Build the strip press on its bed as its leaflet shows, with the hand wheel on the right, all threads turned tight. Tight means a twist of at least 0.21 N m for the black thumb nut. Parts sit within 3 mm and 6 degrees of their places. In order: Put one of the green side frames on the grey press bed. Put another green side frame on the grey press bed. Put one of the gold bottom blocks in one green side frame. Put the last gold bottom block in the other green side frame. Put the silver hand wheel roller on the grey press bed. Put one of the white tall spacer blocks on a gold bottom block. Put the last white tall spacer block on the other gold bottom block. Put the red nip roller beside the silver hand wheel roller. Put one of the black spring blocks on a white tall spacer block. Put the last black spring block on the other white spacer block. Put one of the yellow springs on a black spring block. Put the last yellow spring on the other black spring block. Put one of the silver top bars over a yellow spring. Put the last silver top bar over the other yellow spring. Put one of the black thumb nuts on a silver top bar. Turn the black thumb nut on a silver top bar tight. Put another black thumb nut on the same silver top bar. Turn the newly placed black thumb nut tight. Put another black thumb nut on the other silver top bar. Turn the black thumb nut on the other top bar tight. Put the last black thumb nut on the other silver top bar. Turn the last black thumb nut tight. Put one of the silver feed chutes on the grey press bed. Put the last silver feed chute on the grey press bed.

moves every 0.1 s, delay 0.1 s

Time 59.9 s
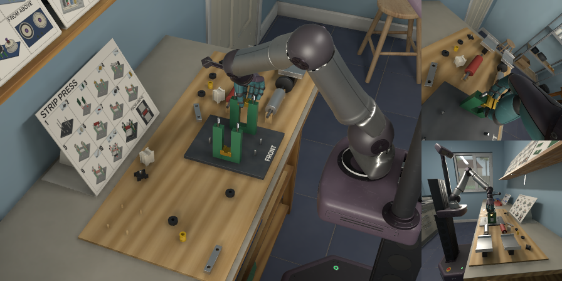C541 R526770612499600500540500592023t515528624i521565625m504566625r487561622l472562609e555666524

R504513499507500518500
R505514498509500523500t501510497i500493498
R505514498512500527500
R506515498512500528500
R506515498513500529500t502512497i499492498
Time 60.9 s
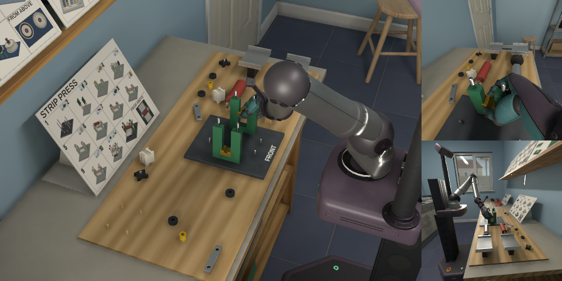C541 R527782611437573527540500592022t515529624i521565626m504566625r487561622l472562609e539684510

R502520500t501511497i500491497e477531500
R501521500t501510498i500492498r500498499e482525502
R501518500499500499500m500498500
R501514500499500497500t501509498i500493498
R501508500r500499500
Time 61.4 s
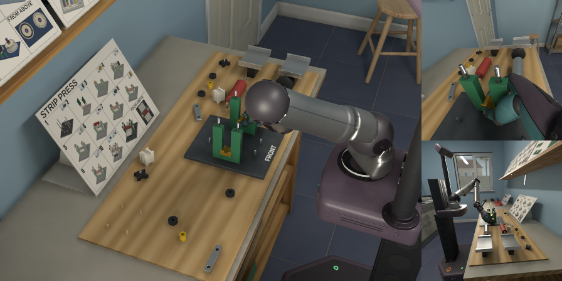C541 R527789611435571528540500592023t515528624i521565626m504566626r487561621l472562609e532694511

Rt501508498i500494498
hold
Rt500507498
hold
Rt500506499i499495499m500498500
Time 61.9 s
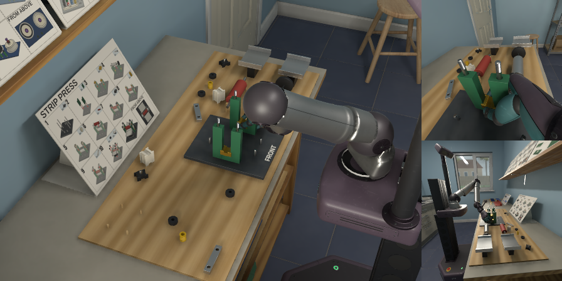C541 R527791611436572528539500592023t515528624i522565625m504566626r487562622l472562609e532695511

Rt500502500i500499500m500499500r500499500
R501500500t500499500i500501500m500501500r500501500l500501500
Rt500497500i500503500m500504500r500504500l500504500
Rt500495500i500505500m500506500r500505500l500506500
Rt500494500i500506500r500510500l500510500
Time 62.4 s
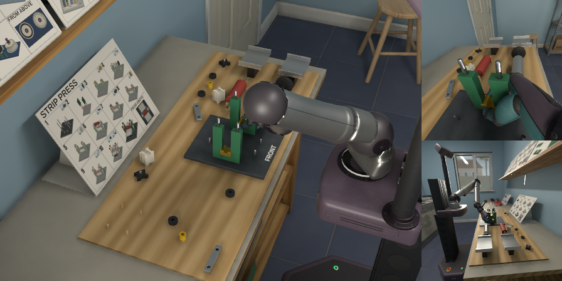C541 R527791611436572528539500592030t515525624i522569626m504570626r487565622l472565609e532695511

R501500501t500496500i500504500l500509500
Rm500501499
Rm500500499l500503500
Ri499500500
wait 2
R501488501t500501500
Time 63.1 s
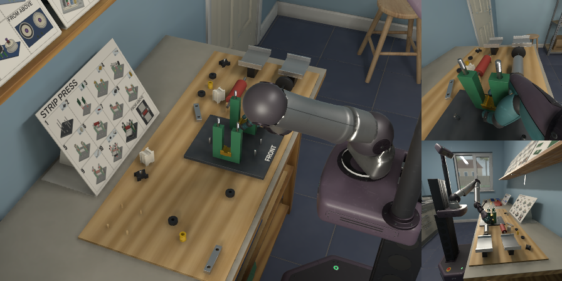C541 R527791611436572528540500592037t515521624i521573626m504573625r487573622l473575609e531695511

R501479500
R501480500e512487489
Re502507481
R501497501e493525476
Re491531475
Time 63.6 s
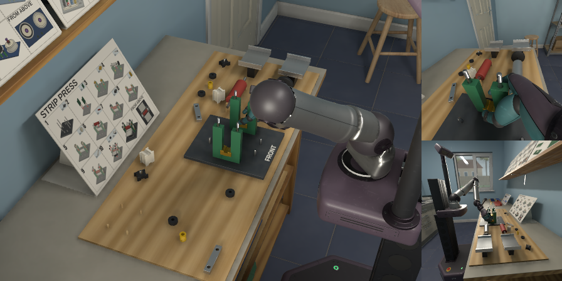C541 R527785611436572527539500592036t515522624i521573626m504573625r487573622l473575609e535691508

Re492533475
R501498500t500496500i500503500m500503500r500503500l500504500e494532477
R501483500t500489500i500511500m500511500r500511500l500510500e506505483
R501463500e523468491
R502445502499499499500l500506500e543433501
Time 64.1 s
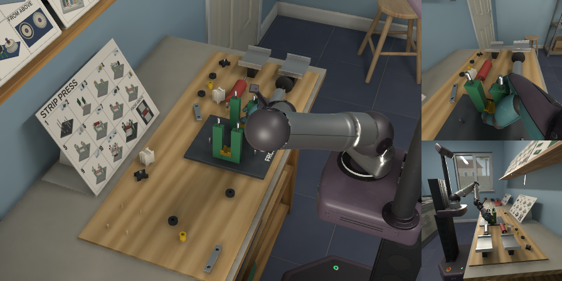C541 R527780611436572528540500592053t515513624i521581626m504581625r487582622l473583609e535699498

R503437504499497498500l500503500e560416511
R507442509498492494500l500501500e569414528
R511452514496485490500e574419544
R514466519496480487500e571433555
R516478521497478485500e567447561
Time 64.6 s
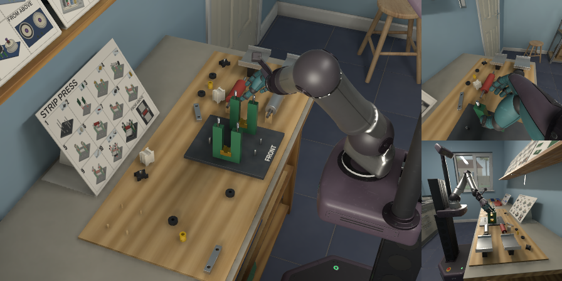C541 R530758614441579515526501597058t515510624i521584626m504583625r487584622l473586609e563664511

R515488521498477485500e563460561
R514493522499476484500e540477549
R515498523501475483500e508493534
R516503522502474481500e482504523
R516508520503473481500e474507523
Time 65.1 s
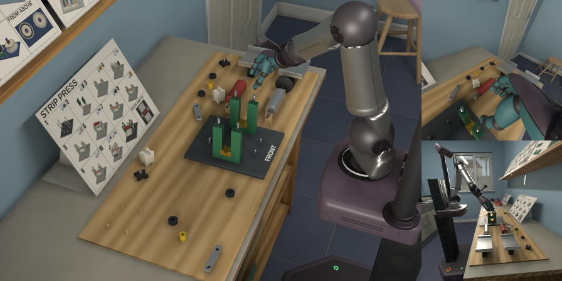C541 R536755623457590498494500600058t515510624i521584626m504583625r487584622l473586609e578654529

R515510520504473481500e479507526
R516511521505473482500
R516511521507474483500
R516512520508474484500
R515512519510474485500
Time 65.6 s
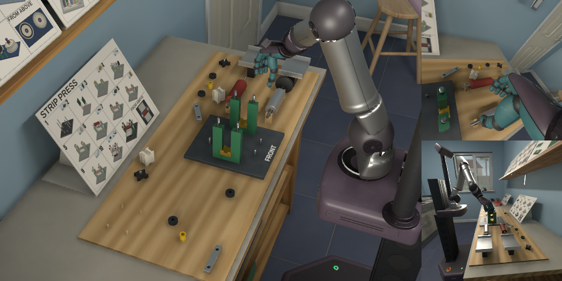C541 R544760631486599493455500589058t515510624i521584626m504583625r487584622l473586609e569658539

R516512519511474485500
R516512518513474486500
R517513518513473487500
R517515517514473488500
R518519518515474489500
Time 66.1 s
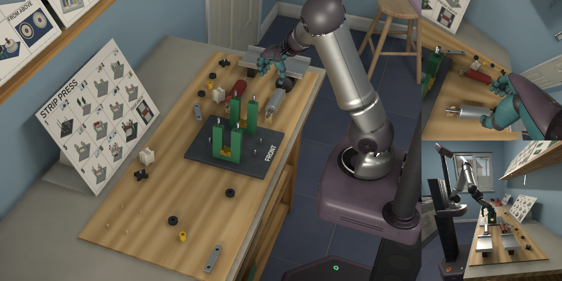C541 R552767641509599511421500562058t515510624i521584626m504583625r487584622l473586609e565661552

R517528516515476491500
R515535514514479493500
R510535509510485496500
R506528504
R503517501502497499500
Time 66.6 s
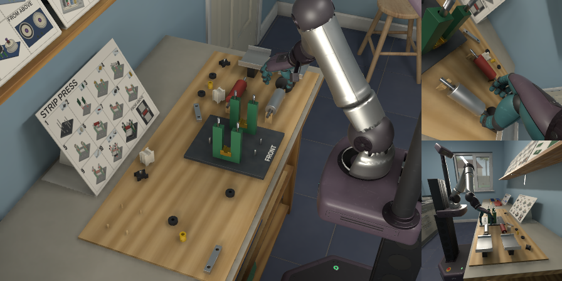C541 R557779647513594531408500539058t515510624i521584626m504583625r487584622l473586609e562666563

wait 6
R500499499
hold
hold
hold
R501508499
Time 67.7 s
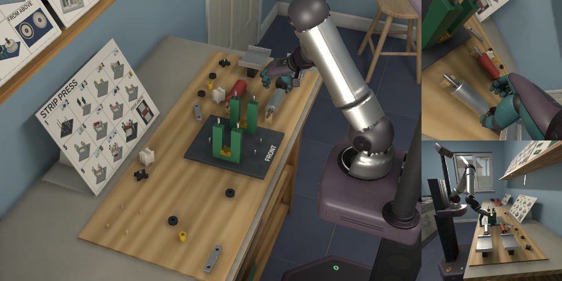C541 R557782647513594532407500538058t515510624i521584626m504583625r487584622l473586609e560668566

R501517498
R501525498
R501527499
R501526499
R502523500
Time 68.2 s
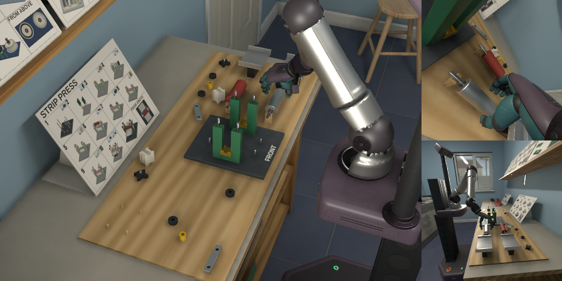C541 R557790647513594532407500538058t515510624i521584626m504583625r487584622l473586609e555674571

R501515500
hold
hold
Rt500506500i500495500m500494500r500494500l500494500
Rt500512500i500489500m500488500r500488500l500488500
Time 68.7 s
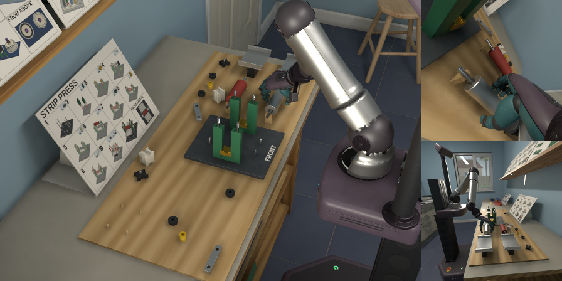C541 R557795647513594532407500538058t515510624i521584626m504583625r487584622l473586609e554677574

Rt500512500i500489500m500488500r500488500l500488500
Rt500511500i500488500m500489500r500489500l500489500
R501499499t500503500i500493500m500495500r500494500l500495500
Rt500503499i500497499m500499499r500498499l500496500
Rt501517495i500493497m500497498r501496499
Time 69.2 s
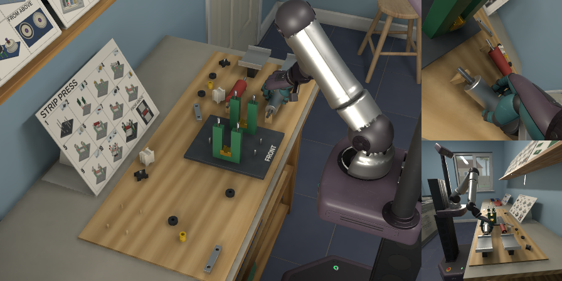C541 R557795647513594532407500537033t515521625i521569626m504570626r487570622l473570609e554677574

Rt502529491i500487496m500493497r501495499
Rt503531490i500485496m500491498r501495499
Rt502530490r500494498
Rt502531489i499484495m501489497l500497500
Rt502529490i499485496
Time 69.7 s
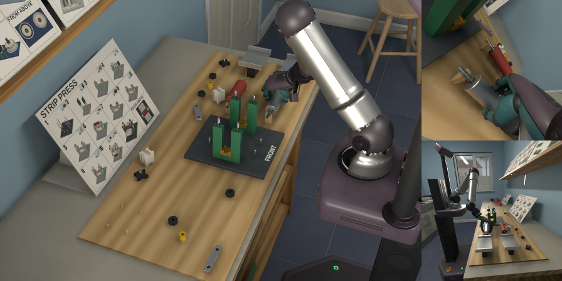C541 R557795647513594532407500537029t516525624i521567625m504570625r487571622l473568609e554677574

Rt502527491i499486496m501491497r501496499
Rt501525493i499488497
Rt501523493i499489497m500492498
Rt501521494r500497499
Rt500520494i500490497m500493498
Rt500519495i500491498
Rt500518495
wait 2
R501489499t500519495
R501479499
R501464499e515477478
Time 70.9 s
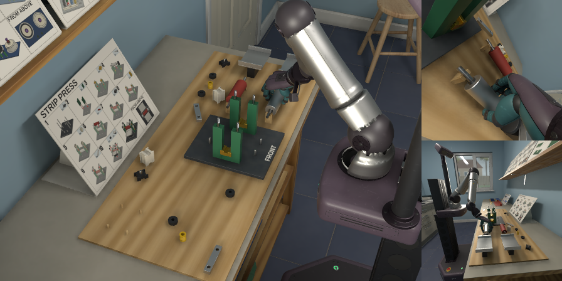C541 R557795647513594532407500537030t516524624i521568625m504570625r487571621l473566609e554677573

R500452498
R499442498
R498437496
R494436491
R488439483
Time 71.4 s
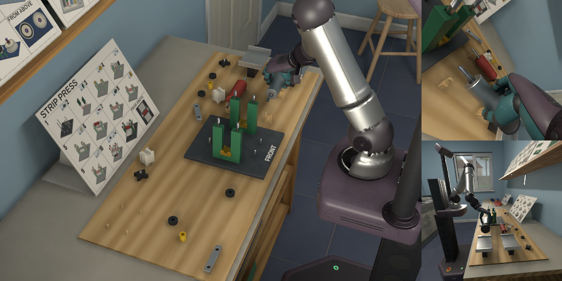C541 R557772646513594532407500537030t516524624i521568625m504570625r487571621l473565609e567661557

R480447472501500500500
R474456463
R468469455501500500500
R466479452501500499500
R469487456
